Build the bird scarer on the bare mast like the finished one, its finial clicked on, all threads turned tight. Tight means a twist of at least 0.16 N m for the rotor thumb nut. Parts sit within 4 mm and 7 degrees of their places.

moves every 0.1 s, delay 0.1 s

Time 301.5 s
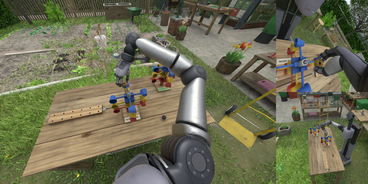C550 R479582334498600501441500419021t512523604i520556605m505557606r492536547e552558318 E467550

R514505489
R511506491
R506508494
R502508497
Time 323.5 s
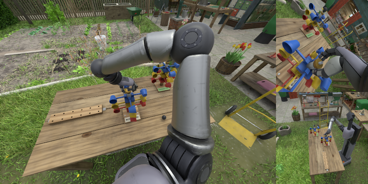C550 R483593332500600500592500539037t513514605i520563606m505564605r492534555e529520302 E467550

R500499498500426500500
R500499498500423500500e568518498
R499499497500422500500e577536503
R498500497501421500500e582562509
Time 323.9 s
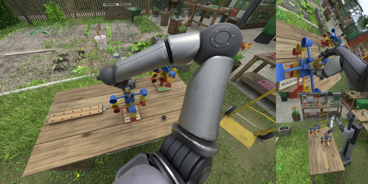C550 R483593332500600499528501596037t513514605i520563606m505564605r492534555e548524302 E467550

R498500497501421501500e579581509
R499499499501422501500e569586503
R500499500502423501500
R501499500502424501500
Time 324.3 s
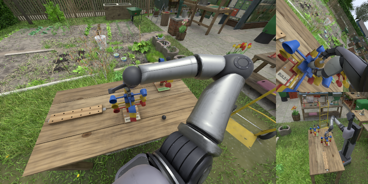C550 R482593331500600498456502590037t513514605i520563606m505564605r492534555e570548303 E467550

R500499500502424501500
R500499500502424501500
R499498501501425502500
R499498501501424502500
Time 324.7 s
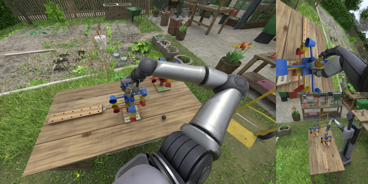C550 R483593331502600499405502531037t513514605i520563606m505564605r492534555e574556303 E467550

R499498500500423502500
R498498500500422502500
R498498499500422502500t500503500i500497500m500498500
R497498499499439503500t500511500i500494500m500490500
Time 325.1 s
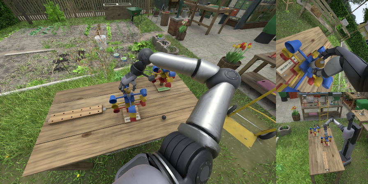C550 R484593331502600500412502452037t513514605i520563606m505564605r492534555e563550309 E467550

R497498498499462502500t500506500
Rt500505500i500494500m500498500
Rt500503499i499498499m500499499
Rt500511497i499495499m500496498r500500499
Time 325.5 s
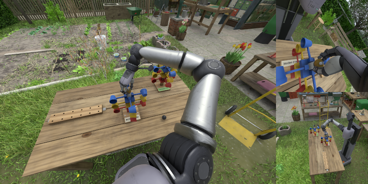C550 R483593331500600500440500420025t513520605i520557606m505558606r492534555e557548313 E467550

Rt501519495i499492498m500491497r500500497
Rt501516495i499493498
R499499499500502500500t501515496
R499499499501519500500r500500498
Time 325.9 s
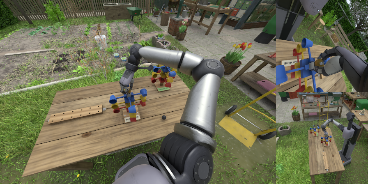C550 R483593331500600500440500420021t513523604i520555605m505558605r492534553e557548313 E467550

R499499499501542500500r500500498
R499500499501561500500r500500498e545517477
R499500499500572501500r500500498
R499500499500575501500t501517495i499492498m500490497r500500498
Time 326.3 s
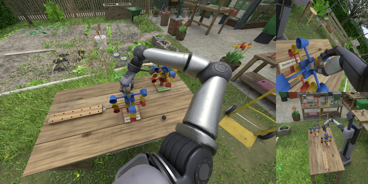C550 R483593331501600501413502451021t513523604i520555605m505558605r492534551e567551308 E467550

R499499499500576502500t502519494i499490498m500488496r500500498
R499499500500575502500i499490497r500501498e521514485
R499500500500575502500e508507494
R499500500501576502500
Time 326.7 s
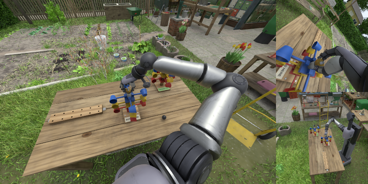C550 R483593331502600500404502528020t513524604i521556605m506559605r492534548e576556302 E467550

R499499500501578501500m499487495r500501499
R500499501502579501500
R500499501502579500500
R501499501502579500500e436441511
